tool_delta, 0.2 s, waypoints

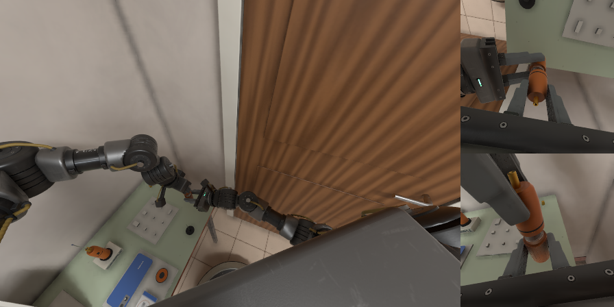R -190 663 324, -87 41 27, 29 0 96, 31. L -196 587 323, 12 96 24, -90 0 43, 29. Base. Camera 774, 0 75 66, 100 0 0

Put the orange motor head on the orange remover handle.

R500500500500500500469 L500500501500500500495 B500500500
